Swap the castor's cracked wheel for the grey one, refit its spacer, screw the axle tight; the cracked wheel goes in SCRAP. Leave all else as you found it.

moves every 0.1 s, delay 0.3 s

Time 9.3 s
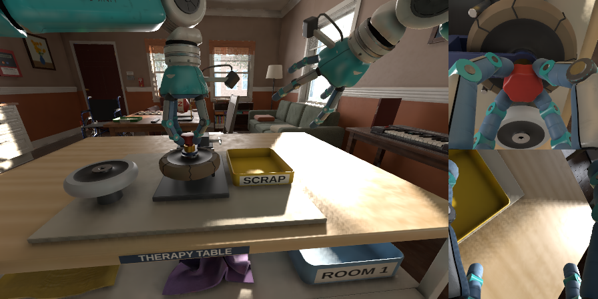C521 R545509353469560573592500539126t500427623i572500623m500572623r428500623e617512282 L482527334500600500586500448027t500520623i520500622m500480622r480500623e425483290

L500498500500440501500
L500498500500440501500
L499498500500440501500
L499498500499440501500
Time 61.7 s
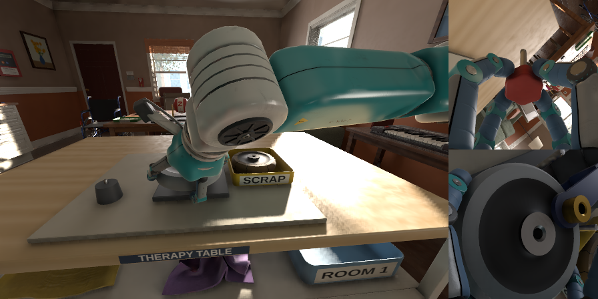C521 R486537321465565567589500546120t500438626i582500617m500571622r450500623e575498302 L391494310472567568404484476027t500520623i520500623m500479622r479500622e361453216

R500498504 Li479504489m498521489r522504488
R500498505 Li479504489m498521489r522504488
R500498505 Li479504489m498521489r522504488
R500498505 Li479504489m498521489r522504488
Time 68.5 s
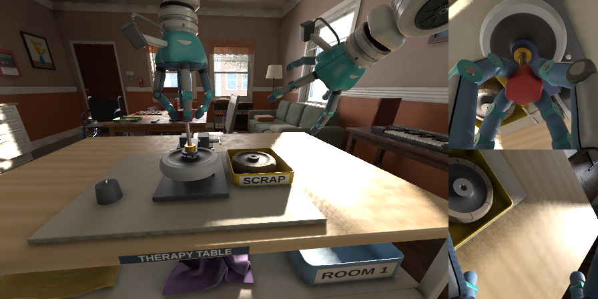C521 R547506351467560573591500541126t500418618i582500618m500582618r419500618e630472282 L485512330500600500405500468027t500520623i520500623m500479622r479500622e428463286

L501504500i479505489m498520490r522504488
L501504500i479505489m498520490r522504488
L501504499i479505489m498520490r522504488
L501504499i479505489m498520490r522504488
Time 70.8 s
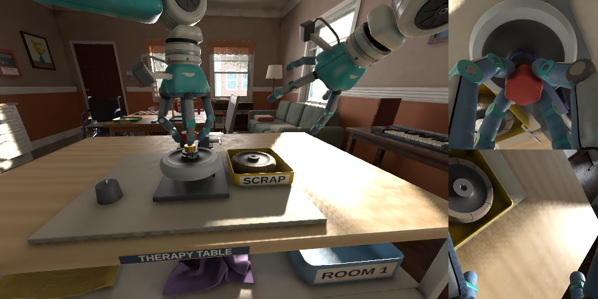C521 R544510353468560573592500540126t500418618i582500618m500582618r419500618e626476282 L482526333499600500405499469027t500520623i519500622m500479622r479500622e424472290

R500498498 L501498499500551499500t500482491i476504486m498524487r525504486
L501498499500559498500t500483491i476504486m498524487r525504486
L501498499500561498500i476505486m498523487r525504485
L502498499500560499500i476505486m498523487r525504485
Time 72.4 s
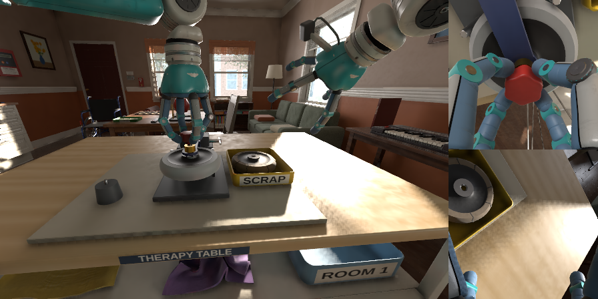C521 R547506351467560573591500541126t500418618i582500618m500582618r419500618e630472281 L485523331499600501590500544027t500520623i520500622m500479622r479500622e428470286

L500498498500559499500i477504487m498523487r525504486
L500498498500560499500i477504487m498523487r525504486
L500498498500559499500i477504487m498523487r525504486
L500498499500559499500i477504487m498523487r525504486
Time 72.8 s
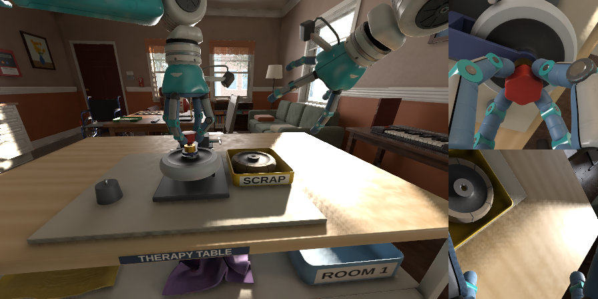C521 R547506351467560573591500541126t500418618i582500618m500582618r419500618e630472281 L485523331500600500591500458027t500520623i520500622m500479622r479500622e428471286

L500498499500560499500t500482491i477504487m498523487r525504486
L500498499500560499500t500486493i480505489m498519490r522504488
L500499499501559499500t500488495i484504492m498515493r518504491
L500499499501560499500i484504492m498515493r518504491
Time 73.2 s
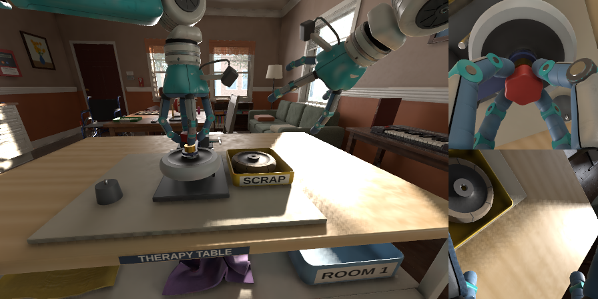C521 R547506351467560573591500541126t500418618i582500618m500582618r419500618e630472281 L485523331500600500527500404027t500520623i520500622m500479622r479500622e428471286

L500498499500556500500t500487494i484504492m498515493r518504491
L501499499500536500500i484504492m498516493r518504491
Li484504492m498516493r518504491
Lt500486493i482504491m498517492r520504490
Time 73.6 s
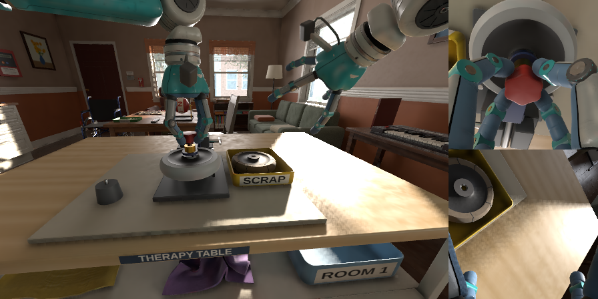C521 R544510353468560573592500540126t500418618i582500618m500582618r419500618e626475282 L482526334500600500443500418028t500520623i520500623m500479622r479500622e424475290

Lt500484492i480505489m498520490r522504488
Lt500490496i488503495m498512495r514503494
L501498499500496500500t500497499i496501499m499504499r505501499
L501498499500489500500t500501500i501500500m500499500r499500500
L500499499500470500500t500502500i502500500m500498500r498500500
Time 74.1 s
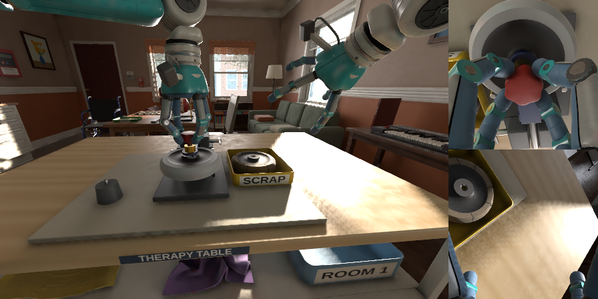C521 R544510353468560573592500540126t500418618i582500618m500582618r419500618e626475282 L482526333500600500427500432028t500520623i520500622m500479622r479500622e424475290

L500499499500451501500t500503500i503500500m500497500r497500500
L500499499500441501500t500504500i504500500m500496500r496500500
L500498500500440501500t500504500i505500500m500495500r496500500
L500498500500439501500m500497500r498500500
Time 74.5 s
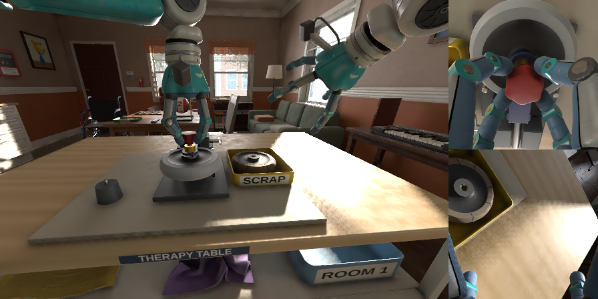C521 R547506351467560573591500541126t500418618i582500618m500582618r419500618e630472282 L485523331500600500453500412032t500523623i522500623m500477623r476500623e428472286

L500498499500439501500t500502500
L500499499500439501500e501503501
L500498499500440501500
L500499499500439501500
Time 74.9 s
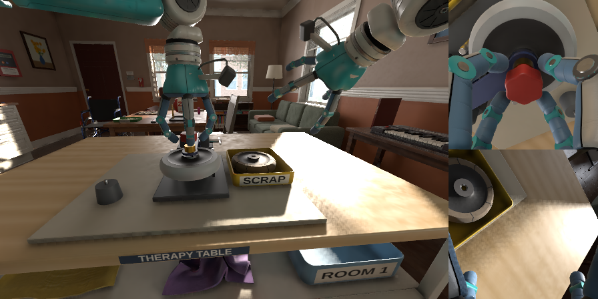C521 R547506351467560573591500541126t500418618i582500618m500582618r419500618e630472282 L485523331500600500538500408040t500527623i526500623m500473623r473500623e428471286

L500498499500439501500
L500499499500439501500
L500498499500439501500
L500498499500440501500
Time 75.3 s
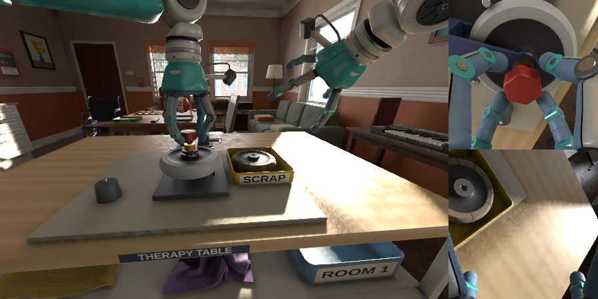C521 R547506351467560573591500541126t500418618i582500618m500582618r419500618e630471281 L485522331500600500596500471041t500527623i527500623m500473623r473500623e428471286

L500498499500439501500
R500499499 L500498499500440501500
L500499499500439501500
L500499499500439501500
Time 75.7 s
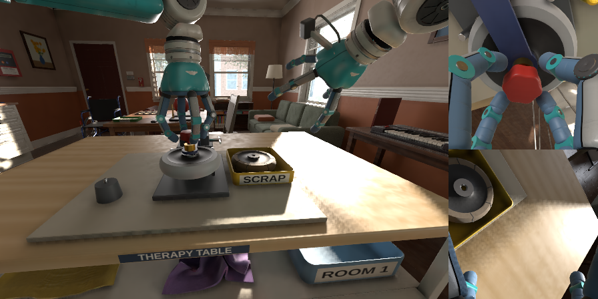C521 R547506351467560573591500541126t500418618i582500618m500582618r419500618e630472282 L485522331500600500582500557041t500528623i527500623m500473623r473500623e428470286

L500499499500440501500
L500498499500439501500
L500498499500439501500
L500498499500439501500e500501501
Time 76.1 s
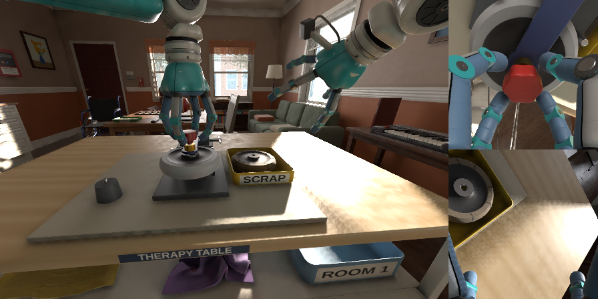C521 R547506351467560573591500541126t500418618i582500618m500582618r419500618e630472282 L485522331500600500508500600041t500528623i527500623m500473623r473500623e428469286

L500499499500439501500
L500499499499439501500
L500499499499439501500
L501499499500439501500
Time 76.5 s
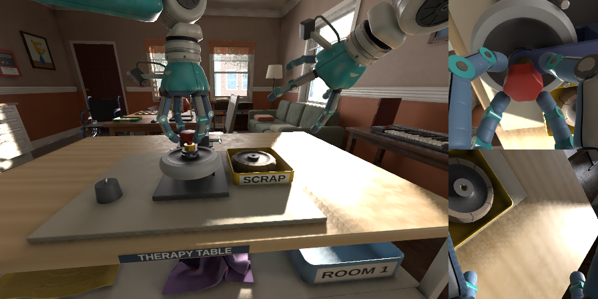C521 R547506351467560573591500541126t500418618i582500618m500582618r419500618e630472282 L485522331500600500427500569041t500528623i527500623m500473623r473500623e428469286

L500499499500443501500
L500498499500465501500
L500498499500487500500
hold
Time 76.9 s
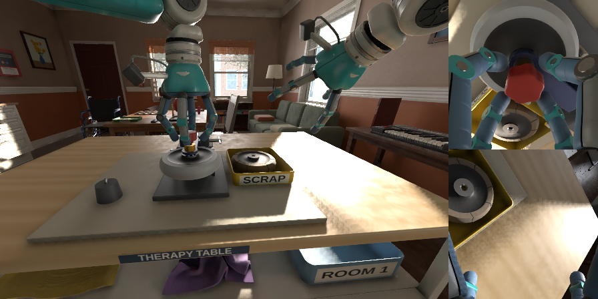C521 R547506351467560573591500541126t500418618i582500618m500582618r419500618e630472282 L485522331500600500401500487041t500528623i527500623m500473623r473500623e428468286

hold
L500498499500503500500t500495500i496500500m500504500r504500500
L500499499500506500500t500494500i495500500
L500499499500512500500m500504500r504500500
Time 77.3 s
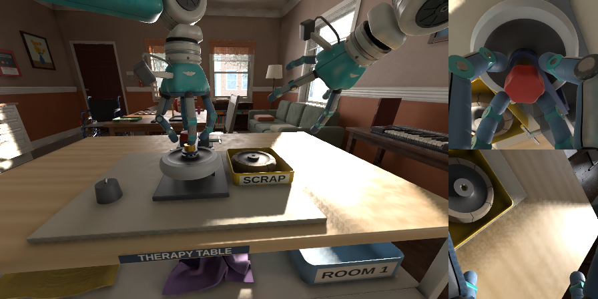C521 R547506351467560573591500541126t500418618i582500618m500582618r419500618e630472282 L485522331500600500406500466041t500528623i527500623m500473623r473500623e428468286

L500499499501519500500t500494500i495500500m500504500r505500500
L500498499501535499500t500499499i495500500m500504500
L501498499500550499500t500500499i495500500m500504500r499500500
L501499500500558499500t500495498i496500498m500504499r505500498
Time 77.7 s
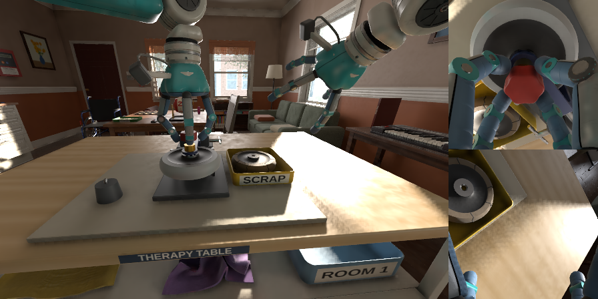C521 R547506351467560573591500541126t500418618i582500618m500582618r419500618e630472282 L485522331500600500402500478033t500523624i523500623m500476623r476500623e428468286

L500499500500559499500t500487495i486500493m500513494r515500493
L500499500500560499500t500481492i478500488m500519490r523500489
L500499499501560499500r520500490
L501498499501560499500t500484493i480500490m500517491r518500491
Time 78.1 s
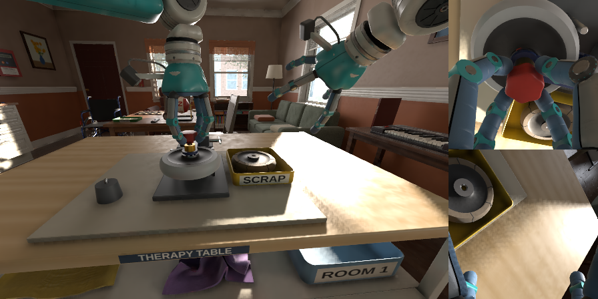C521 R544510353468560573592500540126t500418618i582500618m500582618r419500618e626475282 L482526334500600500414500550030t500522623i521500624m500479623r478500623e425472290

L501498499500560499500t500483492i479500489m500519490r519500490
L501498499500560499500r520500490
L501498499500559499500t500481491i476501487m500521489r522500489
L501498499500559499500t500480490i475501485m500523487r523501487
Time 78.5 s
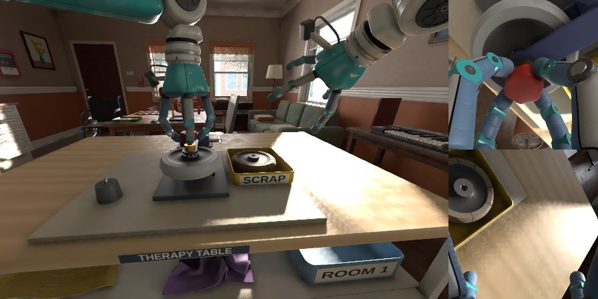C521 R547506351467560573591500541126t500418618i582500618m500582618r419500618e630472282 L485522331499600500482500598028t500521623i520500623m500480622r479500622e428469286

L501498499500559498500i475501486
L501498499500560498500t500481490i475501486r524501487
L501498499500560499500
L501498499500560499500
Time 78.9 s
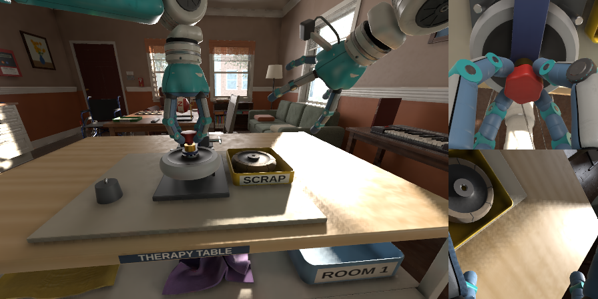C521 R547506351467560573591500541126t500418618i582500618m500582618r419500618e630472282 L485522331499600500563501577027t500520623i520500623m500480622r479500622e428470286

L501498499500560499500
L501498499500559499500
L501498499500559499500
L501498499500559499500
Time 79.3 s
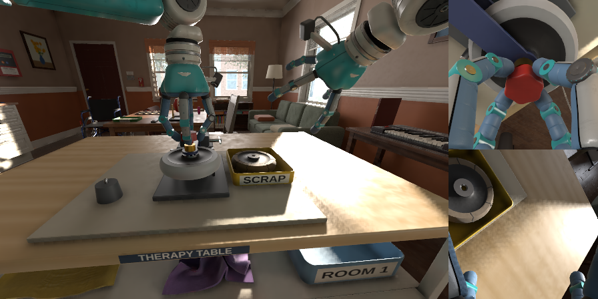C521 R547506351467560573591500541126t500418618i582500618m500582618r419500618e630472282 L485522331500600500600500501027t500520623i520500623m500480622r479500622e428471286

L501498499500560499500
L501498498500560499500
L501498498500560499500i475501486r524501487
L500498499500559499500i475501486r524501487
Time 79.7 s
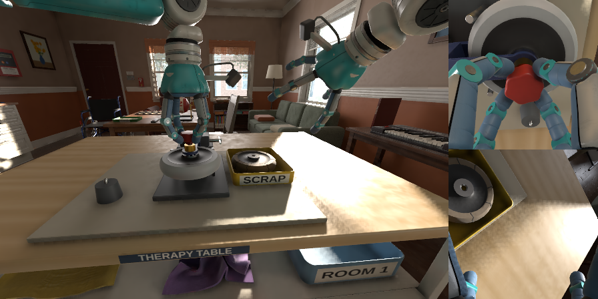C521 R547506351467560573591500541126t500418618i582500618m500582618r419500618e630472282 L485522331499600500565500424027t500521623i520500623m500480622r479500622e428471286

L500498499500560499500i475501486r524501487
L500498499500559499500i475502486r524501487
L500498499500556499500i475502486r524501487
L500498499500535500500i475502486r524502487
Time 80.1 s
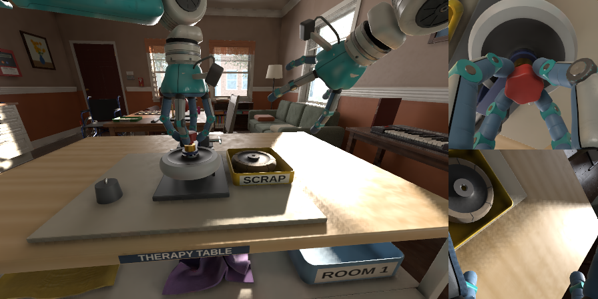C521 R547506351467560573591500541126t500418618i582500618m500582618r419500618e630472281 L485522331500600500483500401027t500521623i520500623m500480622r479500622e428471286

L500498499500513500500i475502486r524502487
Li475502486r524502487
Li475502486r524502487
Li475502486r524502487
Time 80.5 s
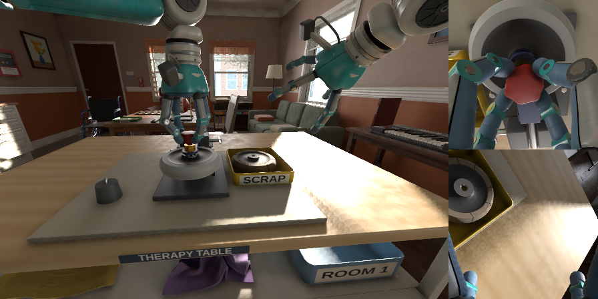C521 R547506351467560573591500541126t500418618i582500618m500582618r419500618e630472282 L485522331500600500428500431027t500521623i520500623m500480622r479500622e428472286

Li475502485r524502487
Li475502485m501523487r524502487
Li475502485m501523487r524502487
Li475502485m501523487r524502487
Li475502485m501523487r524502487
Li475502485m501523487r524502487
Li475502485m501523487r524502487
L500498499500498500500t500490496i487501494m500512495r513501495
L500498499500494500500t500501500i499500500m500501500r501500500
L500498499500480500500t500502500i501500500m500499500r499500500
L500498498500460501500t500502500i502500500m500497500r497500500
L499498498500445501500t500503499i503500499m500497499r497500499
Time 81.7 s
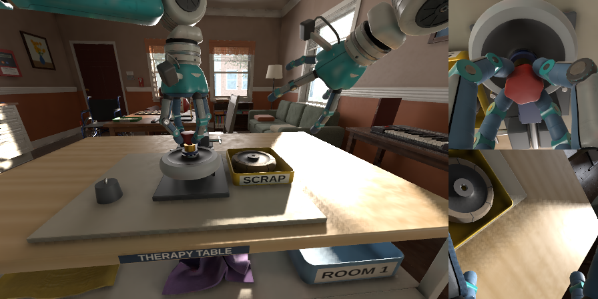C521 R547506351467560573591500541126t500418618i582500618m500582618r419500618e630472282 L485522331500600500428500430027t500521623i520500623m500480622r479500622e428472286

L500498499500440501500t500504500i505500500m500495500r495500500
L500499499500439501500t500504500m500495500
L500499499500439501500m500497501r498500501
L500498499500439500500r499500500
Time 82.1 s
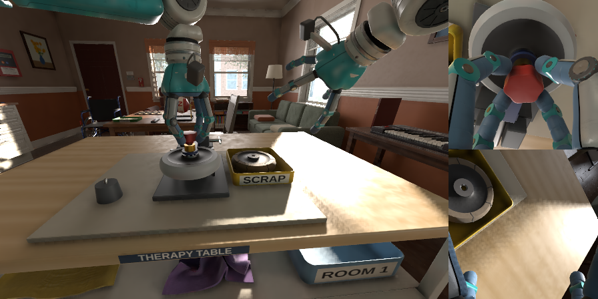C521 R547506351467560573591500541126t500418618i582500618m500582618r419500618e630472282 L485522331499600500472500404034t500524623i523500623m500477623r476500623e428471286

L500498499500439500500
L500499499500439501500e500504500
L500499499500439501500
L500499499500439501500
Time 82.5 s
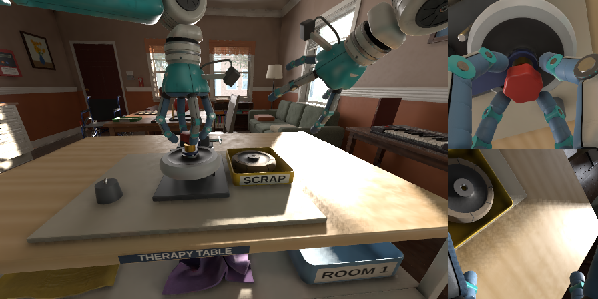C521 R547506351467560573591500541126t500418618i582500618m500582618r419500618e630472282 L485522331500600500558500418041t500528623i527500623m500473623r473500623e428470286

L500498499500439501500
L500498499500439501500
L500498499500439501500
L500499499500440501500
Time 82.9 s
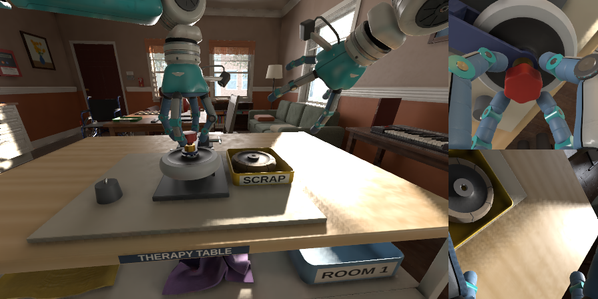C521 R547506351467560573591500541126t500418618i582500618m500582618r419500618e630472282 L485522331500600500600500494042t500528623i527500623m500473623r473500623e428471286

L500499499500439501500
L500498499500439501500
L500498499500440501500
L500499499500439501500
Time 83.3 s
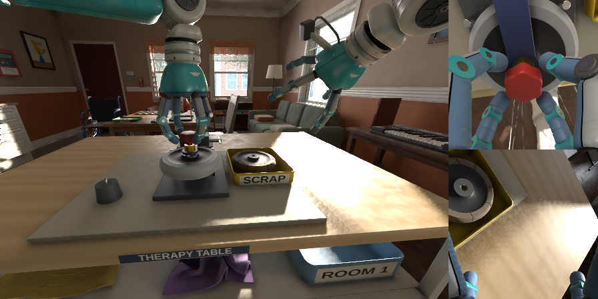C521 R547506351467560573591500541126t500418618i582500618m500582618r419500618e630472282 L485522331500600500568500574042t500528623i527500623m500473623r473500623e428471286

L500499499500439501500
L501498499500439501500
L501498499500439501500
L500498499500439501500
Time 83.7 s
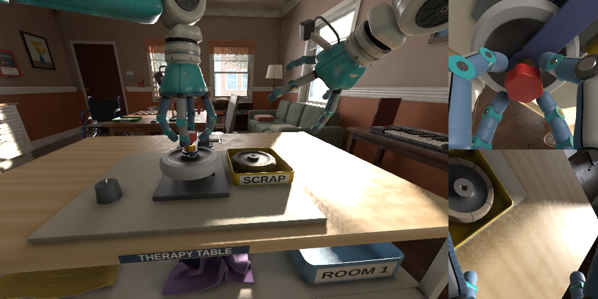C521 R547506351467560573591500541126t500418618i582500618m500582618r419500618e630472282 L485522331500600500485500599042t500528623i527500623m500473623r473500623e428470286

L500498499500439501500
L500499499500439501500
L500499499500439501500
L500499499500453500500
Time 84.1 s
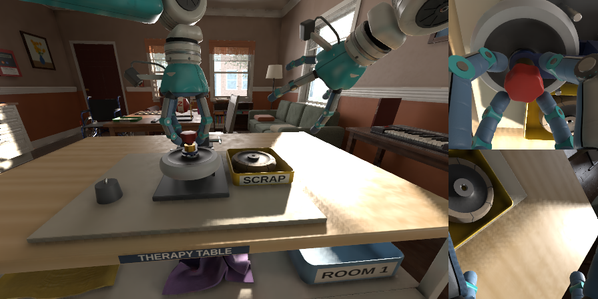C521 R544510353468560573592500540126t500418618i582500618m500582618r419500618e626475282 L482526333500600500414500551042t500528623i527500623m500473623r473500623e424472290

L500498499500476500500
hold
hold
hold
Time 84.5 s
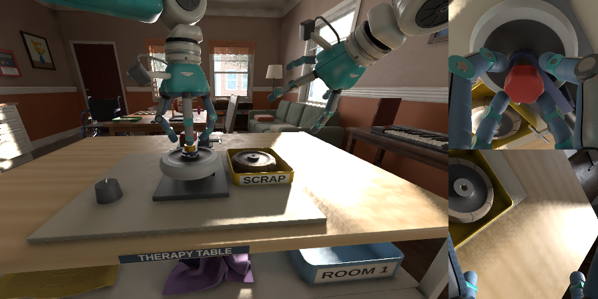C521 R547506351467560573591500541126t500418618i582500618m500582618r419500618e630472282 L485522331500600500405500470042t500528623i527500623m500473623r473500623e428468286

L500499499500503500500t500494500i495500500m500505500r504500500
L500499499500507500500
L500499499500512500500t500494500i495500500m500505500
L500498499500519499500t500494500i495500500m500505500r504500501
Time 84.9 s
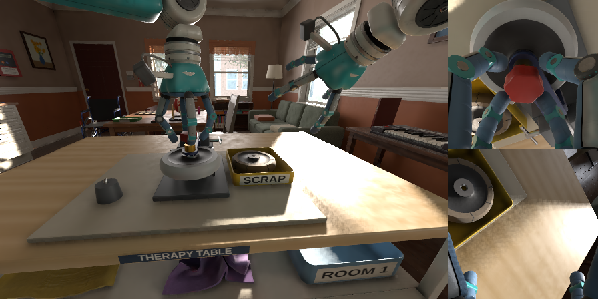C521 R547506351467560573591500541126t500418618i582500618m500582618r419500618e630472282 L485522331500600500406500465042t500528623i527500623m500473623r473500623e428468286

L500498499500535499500t500498500i495500500m500505500r504500501
L500499500500550499500t500499499i495500500m500501500r499500500
L501499500500558499500t500494497i495500497m500507497r506500497
L500499499501560499500t500486494i485500492m500516492r516500492
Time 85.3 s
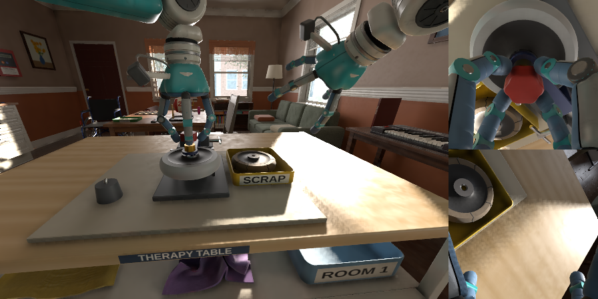C521 R547506351467560573591500541126t500418618i582500618m500582618r419500618e630472282 L485522331500600500402500482031t500522624i522500623m500477624r476500623e428468286

L500499499501559499500t500480490i476500486m500524486r524500487
L501499499500560499500t500482491i478500488m500522488r522500489
L501498499500560499500
L501498499500559499500m500522489
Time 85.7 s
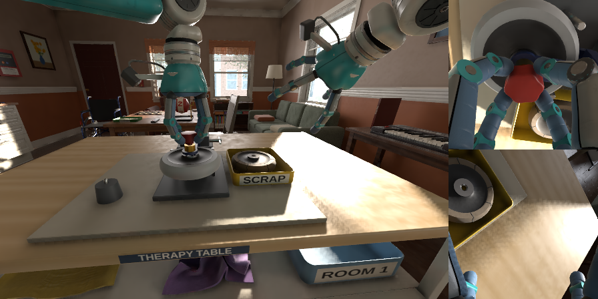C521 R544510353468560573592500540126t500418618i582500618m500582618r419500618e626475282 L482526334500600500419500558029t500521623i520500623m500479623r478500623e424472290

L501498499500559499500t500480490i476500487m500525487r524500488
L501498498500560499500i476500486m500525486
L501498498500560498500
L501498498500560498500
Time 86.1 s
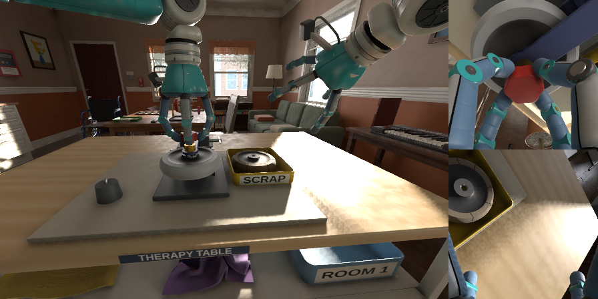C521 R547506351467560573591500541126t500418618i582500618m500582618r419500618e630472282 L485522331499600500492500600027t500520623i520500622m500480623r479500622e428470286

L500498498500559499500
L500498498500559499500
L500498498500560499500
L500498498500560499500
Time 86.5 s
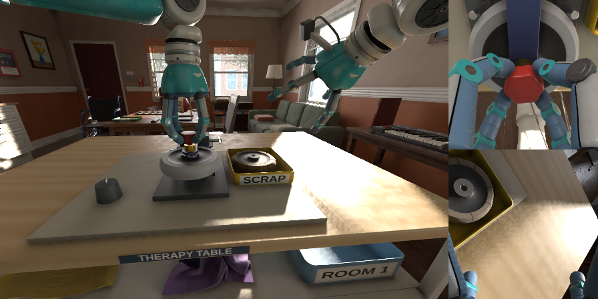C521 R547506351467560573591500541126t500418618i582500618m500582618r419500618e630472281 L485522331500600500571500570027t500520623i520500622m500480623r479500623e428470286

L500498498500559499500
L500498498500559499500
L500498498500560499500
L499498498500560499500
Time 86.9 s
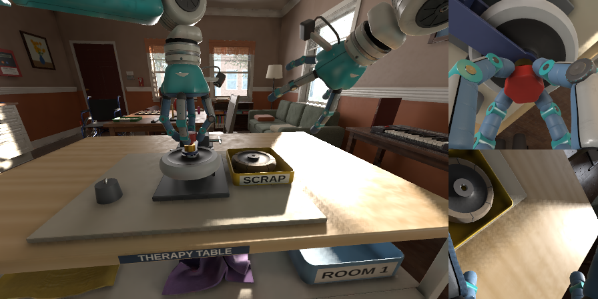C521 R547506351467560573591500541126t500418618i582500618m500582618r419500618e630472281 L485522331500600500600500490027t500520623i520500622m500480623r479500623e428471286

L499498498500559499500
L499498498500560499500
L499498498500560499500
L499498499500559499500
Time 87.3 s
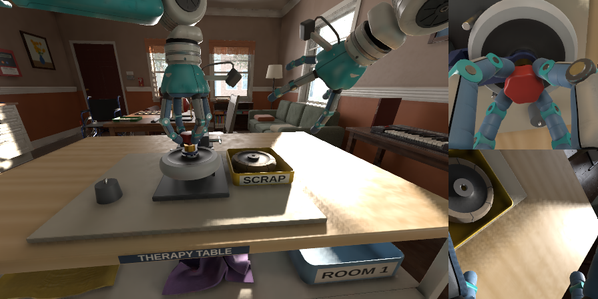C521 R547506351467560573591500541126t500418618i582500618m500582618r419500618e630472281 L485523331500600500557500418027t500520623i520500622m500480623r479500623e428471286

L499498499500560499500i476501487r524501487
L499498499500556499500
L499498499500536500500
Li476501486r524501487
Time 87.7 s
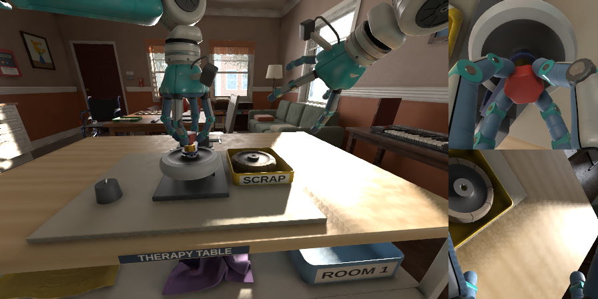C521 R547506351467560573591500541126t500418618i582500618m500582618r419500618e630472281 L485523331500600500473500404027t500520623i520500622m500480623r479500623e428472286

Li476501486r524501487
L500498499500500500500i476501486m501525486r524501487
Lt500485493i481501491m501519491r519501491
L500498499500496500500t500495498i493500498m500507498r507500498
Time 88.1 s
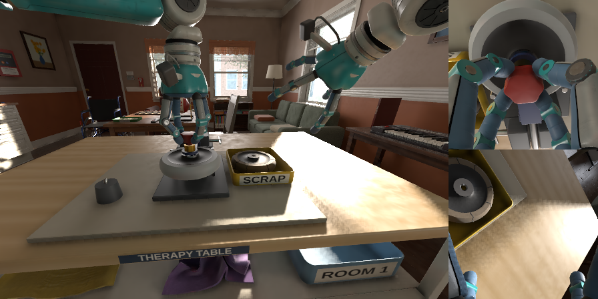C521 R547506351467560573591500541126t500418618i582500618m500582618r419500618e630472282 L485523331500600500428500431027t500520623i520500622m500480623r479500623e428472286

L500498499500489500500t500501500i501500500m500499500r499500500
L499498499500470500500t500502500i502500500m500498500r498500500
L499499499500451501500t500503500i503500500m500497500r497500500
L500499499500441501500t500504499i504500499m500496499r496500499
L500499499500439501500t500505500i505500500m500495500r496500500
